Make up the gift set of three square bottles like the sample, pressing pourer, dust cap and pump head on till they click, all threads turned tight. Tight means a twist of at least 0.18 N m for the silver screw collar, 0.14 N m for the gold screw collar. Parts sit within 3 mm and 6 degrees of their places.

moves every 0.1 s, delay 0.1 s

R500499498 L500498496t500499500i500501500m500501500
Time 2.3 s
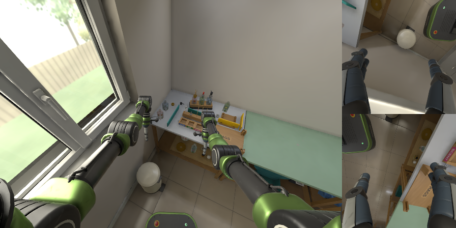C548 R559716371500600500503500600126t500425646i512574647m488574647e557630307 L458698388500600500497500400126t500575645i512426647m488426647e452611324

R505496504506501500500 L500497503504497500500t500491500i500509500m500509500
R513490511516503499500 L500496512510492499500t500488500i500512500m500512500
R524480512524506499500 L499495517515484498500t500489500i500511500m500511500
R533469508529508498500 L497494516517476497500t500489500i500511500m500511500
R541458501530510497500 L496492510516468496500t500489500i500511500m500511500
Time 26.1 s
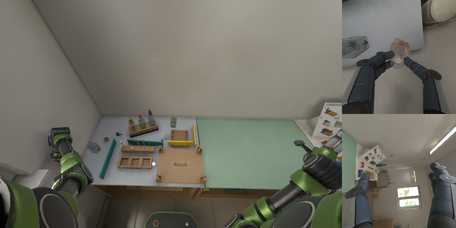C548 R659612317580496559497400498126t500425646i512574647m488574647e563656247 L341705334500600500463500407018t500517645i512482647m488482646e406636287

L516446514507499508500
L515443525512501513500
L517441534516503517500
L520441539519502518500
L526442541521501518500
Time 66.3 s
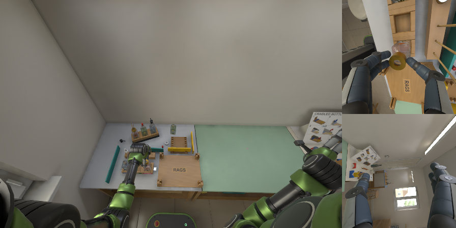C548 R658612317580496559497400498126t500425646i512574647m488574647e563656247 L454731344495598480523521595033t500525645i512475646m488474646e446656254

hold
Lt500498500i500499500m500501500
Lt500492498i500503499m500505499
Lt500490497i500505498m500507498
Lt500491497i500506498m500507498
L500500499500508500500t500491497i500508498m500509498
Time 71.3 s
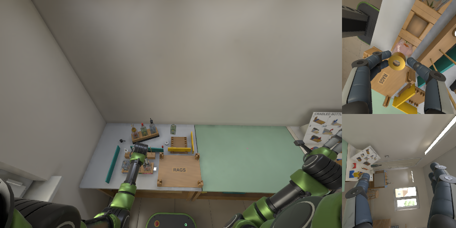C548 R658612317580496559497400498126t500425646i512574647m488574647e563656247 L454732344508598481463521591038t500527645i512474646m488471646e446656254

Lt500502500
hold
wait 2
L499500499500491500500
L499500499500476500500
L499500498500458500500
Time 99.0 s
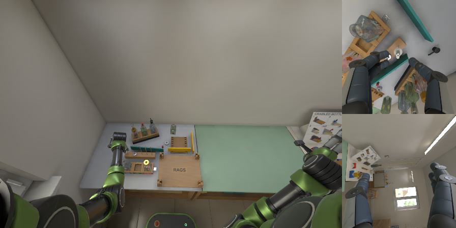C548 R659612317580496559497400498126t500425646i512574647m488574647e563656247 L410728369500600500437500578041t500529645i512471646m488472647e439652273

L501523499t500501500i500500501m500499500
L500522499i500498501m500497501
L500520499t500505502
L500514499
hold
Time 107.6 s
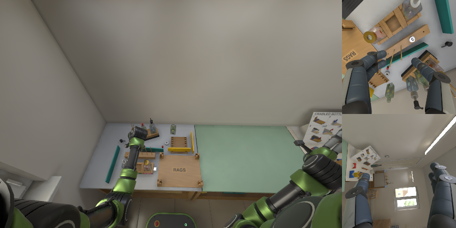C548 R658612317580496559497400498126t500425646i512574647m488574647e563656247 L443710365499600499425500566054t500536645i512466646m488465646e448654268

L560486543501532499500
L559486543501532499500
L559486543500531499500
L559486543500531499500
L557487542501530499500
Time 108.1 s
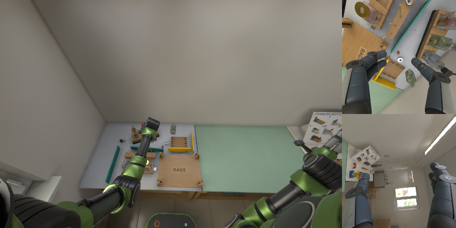C548 R658612317580496559497400498126t500425646i512574647m488574647e563656247 L466705382499600499459500591054t500536645i512466646m488465646e454648282

L554488539501529499500
L546490534501525499500
L536491527501520499500
L525494518501514499500
hold
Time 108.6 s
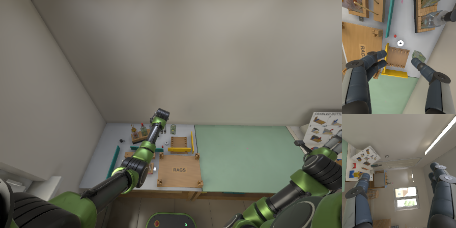C548 R658612317580496559497400498126t500425646i512574647m488574647e562656247 L486701397499600500495500600054t500536645i512466646m488465646e461639297

hold
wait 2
L499499499
hold
R499500499 L499500499
R499504499e500504500 L499504499e501503502
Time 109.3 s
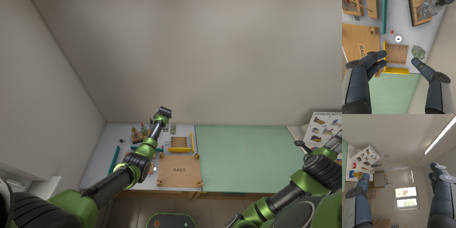C548 R658612317580496559497400498126t500425646i512574647m488574647e562656247 L490700400500600500502500600054t500536645i512466646m488465646e463637300

R499510499e500510500 L499510499e501509502
R499516498e501518501 L499517499e500516502
R499523498e501524501 L499523499e500522502
R499529499e499528499 L499529499e500526502
R499533499e497529498 L499533499e501528502
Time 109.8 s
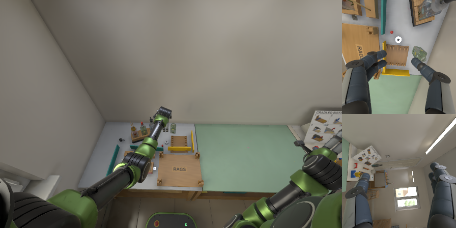C548 R659613317580496559497400498126t500425646i512574647m488574647e562655247 L490700400500600500502500600054t500536645i512466646m488465646e463635300

R498533499e497530498 L499534499e501528502
R498531498e498530499 L499531499e500528502
R498529498e500530500 L499529499e500528501
R499529499e500529500 L499529498e500528501
R499528499e501529501 L499528498e500528501
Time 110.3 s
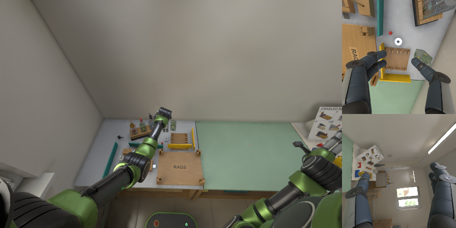C548 R658614317580496559497400498126t500425646i512574647m488574647e561655246 L490702400500600500502500600054t500536645i512466646m488465646e463635300

R499528499e501529501 L499528499e500528501
R499527499e502529501 L499527499e500528502
R499527499e501529501 L499528499e500528502
R499526499e501529501 L499527499e500528501
R499527498e501529501 L499527499e500528502
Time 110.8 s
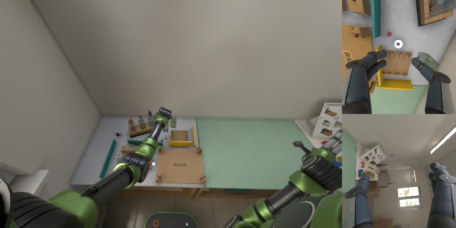C548 R658614317580496559497400498126t500425646i512574647m488574647e561655246 L490702400500600500502500600054t500536645i512466646m488465646e463635300

R499528498e501529501 L499528499e500528501
R499528498e501529501 L499528499e500528502
R499529499e500529500 L499528499e500528502
R499528499e500529500 L499528499e500528502
R498528499e500529501 L499528499e500528501
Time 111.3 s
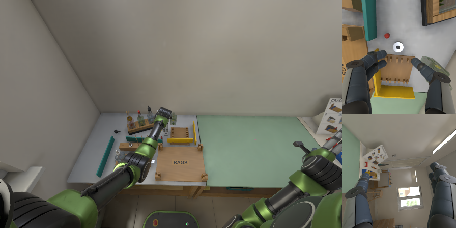C548 R659614317580496559497400498126t500425646i512574647m488574647e561655246 L490702400500600500502500600054t500536645i512466646m488465646e463635300

R498528499e501529501 L499528499e500528501
R499527499e501529501 L499528499e500528501
R499525499e503529502 L499525499e500528501
R499520499e505528504 L499521499e500527501
R499514499e505521504 L499514499e500520501
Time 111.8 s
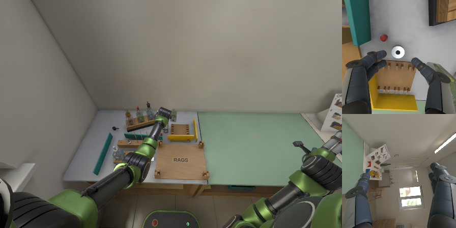C548 R658614317580496559497400498126t500425646i512574647m488574647e561655246 L490701400500600500502500600054t500536645i512466646m488465646e463635300

hold
hold
hold
hold
L499510498
L498519498
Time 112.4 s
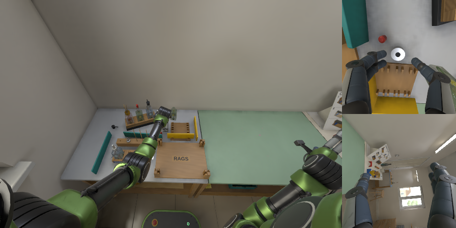C548 R658612317580496559497400498126t500425646i512574647m488574647e563656247 L490700400500600500502500600054t500536645i512466646m488465646e463637300

L498524498
L499523498
L499516498
hold
L499503499
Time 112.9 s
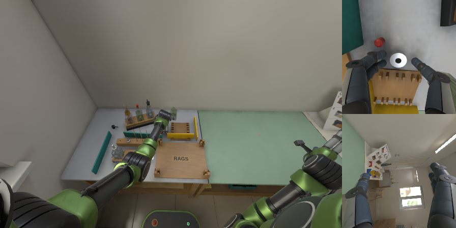C548 R658612317580496559497400498126t500425646i512574647m488574647e562656247 L490707399500600500502500600054t500536645i512466646m488465646e463636301

hold
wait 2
Lt500495500i500505500m500504500
hold
Lt500495500m500505500
Lt500495500i500505500m500504500
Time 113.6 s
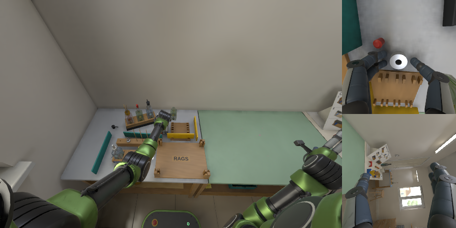C548 R658612317580496559497400498126t500425646i512574647m488574647e562656247 L490708400500600500502500600048t500533645i512468646m488468646e463636301

Lt500495500i500505500m500504500
Lt500495500i500505500m500504500
Lt500495500i500505500m500504500
Lt500495500i500505500m500504500
Lt500495500i500505500m500504500
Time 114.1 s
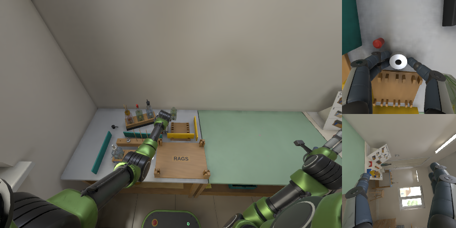C548 R658612317580496559497400498126t500425646i512574647m488574647e562656247 L490708400500600500502500600035t500526645i512474646m488474646e463636301

Lt500499500i500505500m500504500
Lt500498499i500501500m500501500
Lt500493498i500504499m500503499
Lt500489496i500506498m500506498
Lt500488496i500507498m500507498
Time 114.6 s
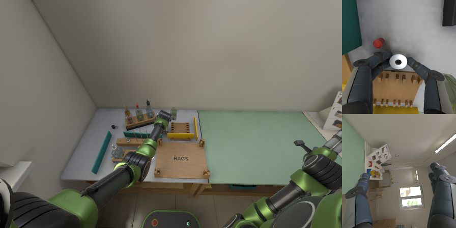C548 R658612317580496559497400498126t500425646i512574647m488574647e562656247 L490708400500600500502500600030t500524645i512477647m488476646e463636301

L499498499i500508498m500508498
L499494499i500509498
L499492499
hold
hold
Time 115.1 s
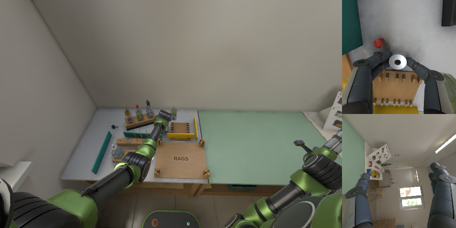C548 R658612317580496559497400498126t500425646i512574647m488574647e562656247 L490708399500600500502500600028t500522645i512477647m488476646e463636300

hold
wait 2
R499496498 L500496499
R499491498e500492500 L500490499e501490503
R499483498e500484500 L500483499e501482503
R499475499e500476500 L499476499e501474503
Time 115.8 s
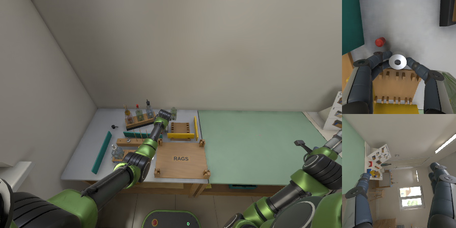C548 R658612317580496559497400498126t500425646i512574647m488574647e563656247 L490706399500600500502500600028t500522645i512477647m488476646e463636300

R499469499e502472502 L499470499e500471502
R499465499e504470503 L499465499e500470501
R499464499e504470503 L499464499t500491498i500509497e500469501
R499466499e502470502 L499466499e500469502
R499468499e501470501 L499468499e500469502
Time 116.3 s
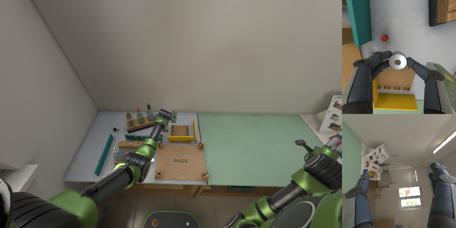C548 R659611317580496559497400498126t500425646i512574647m488574647e563656248 L490705400500600500502500600028t500522645i512477647m488476646e463636300

R498469499e500470500 L499469499t500492498i500507498m500507498e500469502
R498469499e500470500 L499469499t500493498i500505498m500505498e500469502
R498469498e500470500 L499470499e500469502
R499470498e500470500 L499470499m500505499e500469502
R499470498e500470500 L499470499i500506499e500469502
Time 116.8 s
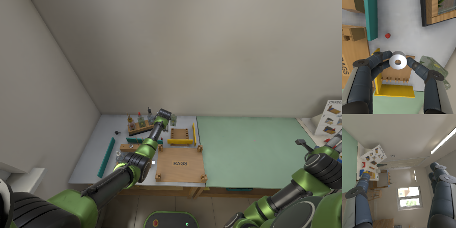C548 R658611317580496559497400498126t500425646i512574647m488574647e564656248 L490705400500600500502500600029t500523645i512477646m488476646e463637300

R499469499e501470501 L499469499e500469502
R499471499e500470500 L499470499e501469502
R499470499e500471500 L499470499e500469502
R499471499e500471500 L499471499e501469502
R499470499e500471500 L499471499e501469502
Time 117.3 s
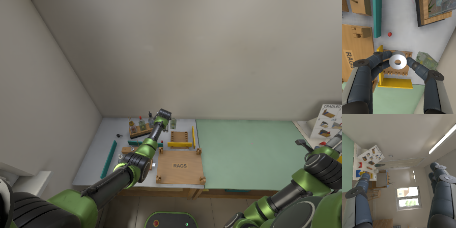C548 R658611317580496559497400498126t500425646i512574647m488574647e564656248 L490705400500600500502500600029t500523645i512477646m488476646e463636300

R499473499e498471499 L499474499e501468503
R499478498e496474497 L499478498e501470503
R498486498e496482497 L499486498e501479503
hold
hold
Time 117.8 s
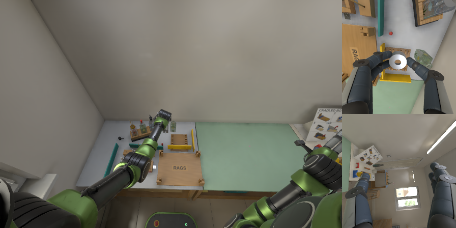C548 R659612317580496559497400498126t500425646i512574647m488574647e562656247 L490706399500600500502500600029t500523645i512477646m488476646e463636300

hold
hold
R499498499 B500497500
L499498499 B500488500
B500476500
B500464500
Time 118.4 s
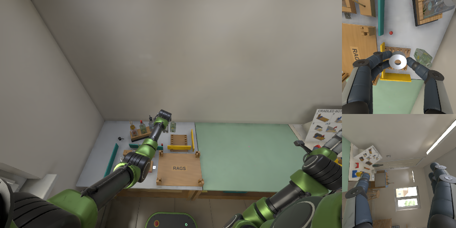C548 R659612317580496559497400498126t500425646i512574647m488574647e564656246 L491707399500600500502500600029t500523645i512477646m488476646e465636300

B500454500
B500446499
B500442499
B500441499
B500443500
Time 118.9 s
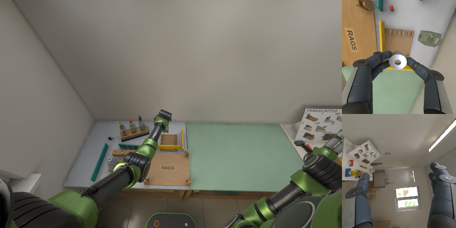C548 R659613317581496559497400498126t500425646i512574647m488574647e562656247 L490706399500600500502500600029t500523645i512477646m488476646e463636300

B499448500
B499455500
B500464500
B500474500
B500486499
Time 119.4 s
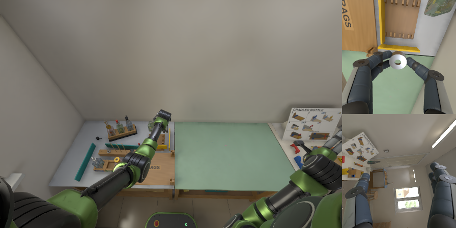C548 R657613317580496559497400498126t500425646i512574647m488574647e560656247 L489706400500600500502500600029t500523645i512477646m488476646e461636300

hold
hold
hold
hold
hold
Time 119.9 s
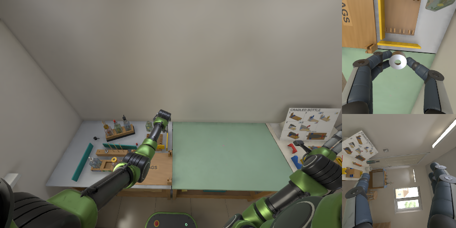C548 R658612317580496559497400498126t500425646i512574647m488574647e562656246 L489706399500600500502500600029t500523645i512477646m488476646e463636300

hold
hold
hold
Lt500494499m500507498
hold
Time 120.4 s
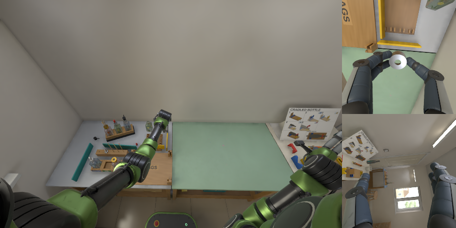C548 R658613317580496559497400498126t500425646i512574647m488574647e562656247 L489706399500600500502500600029t500523645i512477646m488476646e462636300

hold
hold
hold
L492491496500491500500
L483483492500480500500
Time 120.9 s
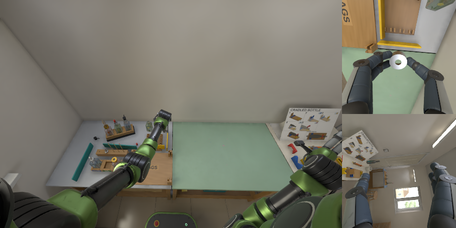C548 R658612317580496559497400498126t500425646i512574647m488574647e562656247 L490706399500600500502500600029t500523646i512477646m488477646e463636300

L472480488500468500500
L465481485500459500500
L461485483500453500500t500492498i500507498
L459487483500451500500t500491497m500507498
L458490483500450500500t500490497i500508498m500508498
